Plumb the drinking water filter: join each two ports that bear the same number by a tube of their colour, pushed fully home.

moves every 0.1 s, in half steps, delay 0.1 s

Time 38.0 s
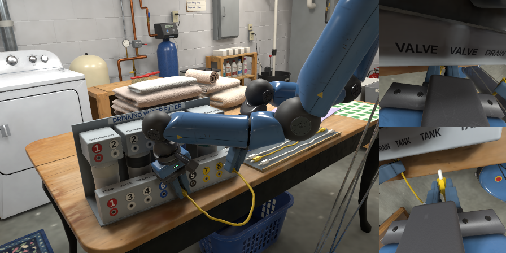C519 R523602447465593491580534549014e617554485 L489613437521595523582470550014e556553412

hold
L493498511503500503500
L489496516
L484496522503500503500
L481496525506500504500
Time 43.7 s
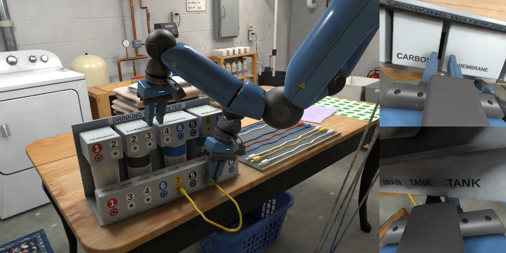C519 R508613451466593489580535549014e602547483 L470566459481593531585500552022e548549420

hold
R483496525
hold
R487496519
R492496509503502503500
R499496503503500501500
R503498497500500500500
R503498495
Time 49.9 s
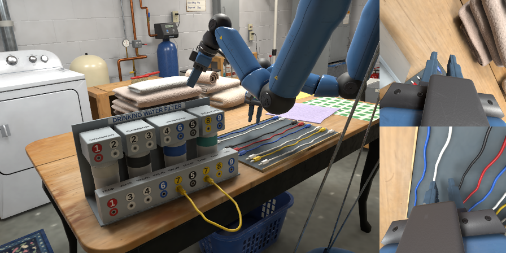C519 R563604557491599514591514460022e638559512 L497554526454585525511477597022e558552457

hold
R500502504
hold
hold
hold
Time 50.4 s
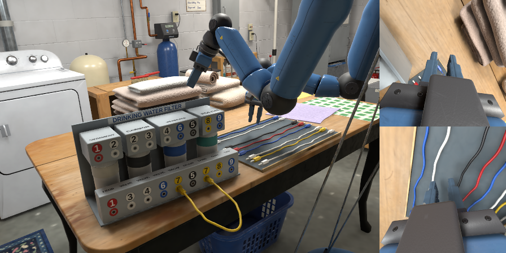C519 R562604557491599514591514460022e638559512 L497554525454585525511477597022e558552457

hold
hold
R509502511500504500500 L505514504502496499500
R520504527499506498500 L510532510502490499500
R534506547498512497500 L517556518502484496500
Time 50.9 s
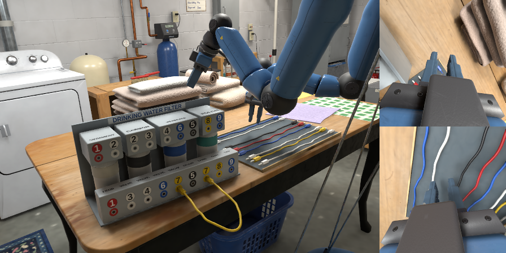C519 R564604558492599514590513458022e638559512 L497556526454585525509476597022e560553456

R550508566497518495500 L527578523501476490500
R562510584497524495500 L533600529497468483500
R570512596498528492500 L536614535494464478500
R573514599496530493500 L539618535490462471500
R572512597496532493500 L538616534488462463500
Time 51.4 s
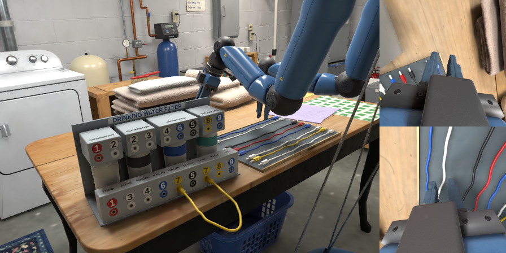C519 R580607579500599512580507440022e637558519 L506581533461592510479480596022e562552461

R568510590496532493500 L537608532491460464500
R560508581496528493500 L532596528493462467500
R545506562497522495500 L525572520497470474500
R531504542498516497500 L520550514499478482500
R517502522499510498500 L511528507501488490500
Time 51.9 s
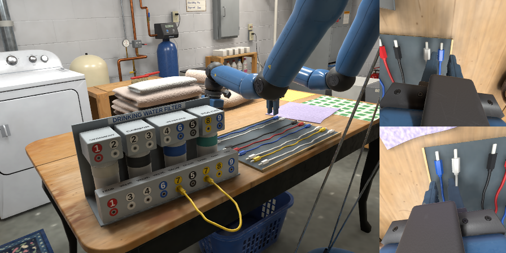C519 R595609601507600506562500422022e635555531 L514607541489599494445499584022e556543473

R508500509 L504510502501494495500
hold
hold
hold
hold
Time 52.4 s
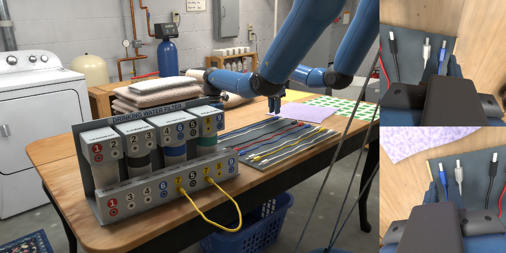C519 R597610603508600506560500420022e635555532 L515610542492600494442500581022e555543474

hold
R503512501500500500496 L503512501501500502496
R504526500 L505526501
R506534499 L504534500
R504534500 L501534502
R503526501502500499500 L500524500
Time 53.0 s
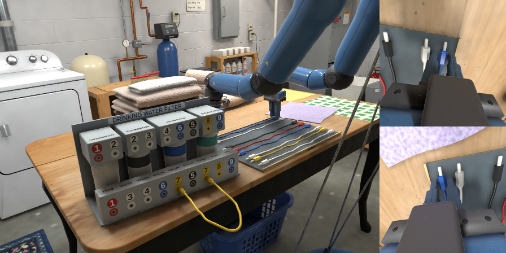C519 R598616603508600506560500420018e635555531 L516616542492600494442500581018e555542475

R500512500 L500512500500500500500
R500504500500500500500
hold
hold
R500504500500500500482 L500504500500500500482
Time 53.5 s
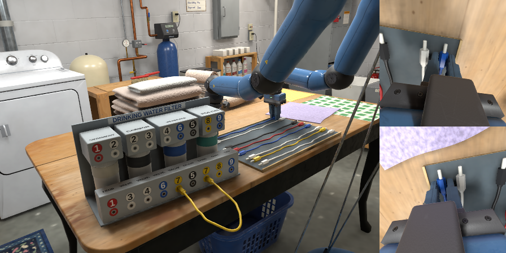C519 R598618603508599506560500420018e635555532 L516618542492600494442500581018e555542475

hold
hold
hold
hold
hold
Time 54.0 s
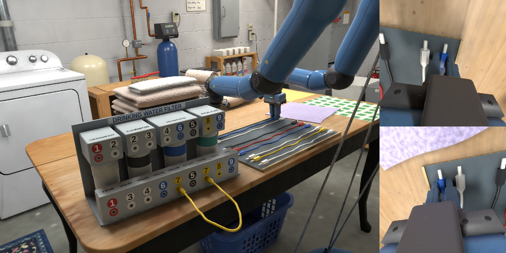C519 R598618603508599506560500420014e635555531 L516618542492600495442500581014e555542475

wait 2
R498488501 L498488501
R498472501 L498472501
R500454500 L500454500
R502446499 L502446499
R502450499 L502450499
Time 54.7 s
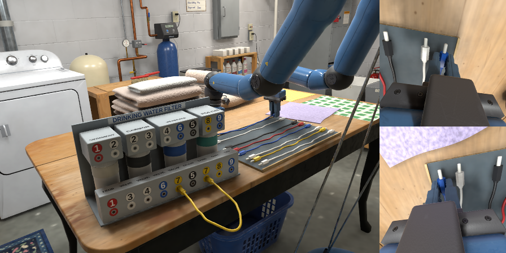C519 R598611603508599506560500420014e635555531 L515611542492600495442499581014e556543473

R500460500 L502460499
R500478500 L500478500
hold
hold
hold
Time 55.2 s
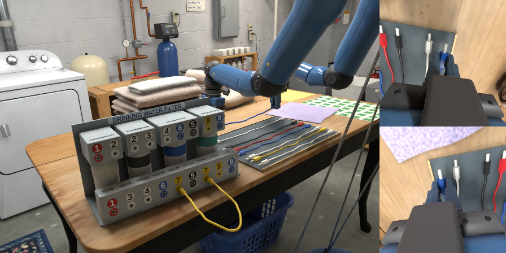C519 R598604603508599506560500420014e635555532 L516604542492600495442500581014e556543473

B499500500
B491502500
B477504500
B462507500
B452509500
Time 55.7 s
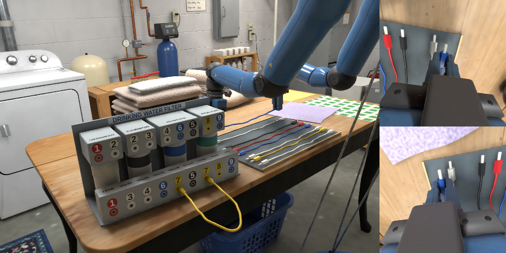C519 R601605599509599505560499420014e638555528 L519605538492600494442501581014e558543470

B448511500
B450510499
B459508499
B473505500
B489502501
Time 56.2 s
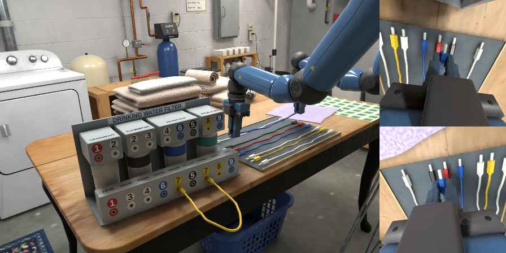C519 R619603576508599507560501420014e654555506 L536603515491600495442499581014e574543448

L493506508497500499500
hold
hold
hold
hold
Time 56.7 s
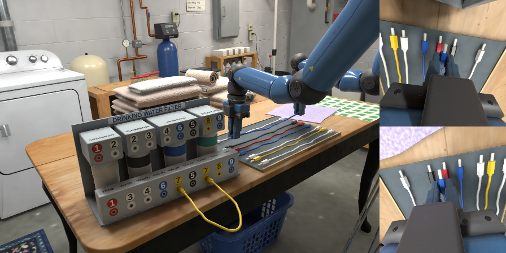C519 R618604577508599506560500420014e655555505 L535604516492599494442500581014e576543447

hold
hold
hold
hold
hold
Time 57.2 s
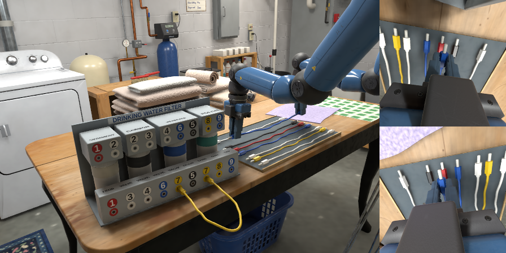C519 R618604576508599506560500420014e655555504 L536604515492599494442500581014e576543446

hold
R492490491503494501500 L503490489501506502500
R479482480504486500500 L504482479505514504500
R462470466509476499500 L506472462508526507500
R447460452514468501500 L510460446512536509500
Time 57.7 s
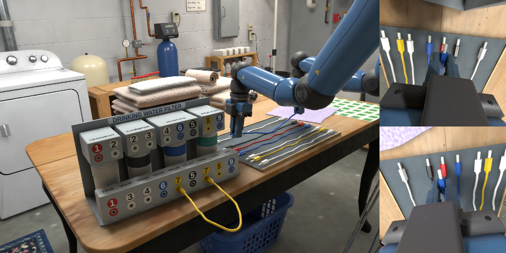C519 R614600572507599511568503427014e655556501 L537600510488599499451495587014e579548439

R429450437517460502500 L514450429513546511500
R418446427519454501500 L516448417514552513500
R412450424518452499500 L518452411513554511500
R408454421516454495500 L519458408512554509500
R407458420513454495500 L514466416511552507500
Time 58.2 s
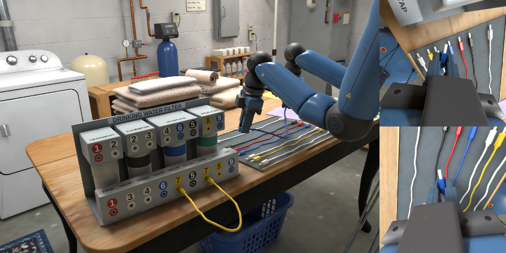C519 R594588555500596528590512458014e654558492 L541588491482597517492481598014e588558418

R405460419513454495500 L506476427508552507500
R406462421511458496500 L496484442505550504500
R406462418511460496500 L488490456504546502500
R412462412511462496500 L483496471505542501500
R421464407510464497500 L476498479504540502500
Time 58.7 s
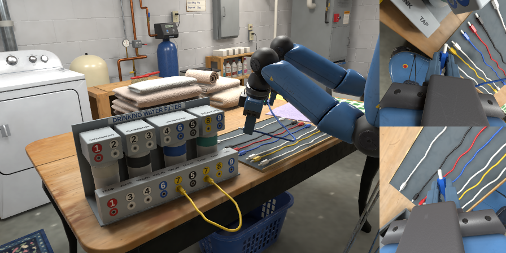C519 R566576529491592539600509503014e641555486 L540583473491594532541474587014e595561402

R435466399511468498500 L475498485505536504500
R446466390509472499500 L478498485505530504500
R453468384509474499500 L481500483504526502500
R460468382507476500500 L482500481504526502500
R456470392504478500500 L484500477505524504500
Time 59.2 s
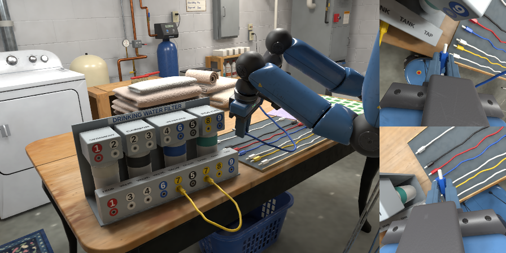C519 R551567499481588544595506530014e633552476 L534583469498593538566472570014e593561402

R444470408502480496500 L487500470504522502500
R428474435500480496500 L493512465499522498500
R417478465496482493500 L496528461493522495500
R407486491491484492500 L497550463488520491500
R405492511489486493500 L497568467483520487500
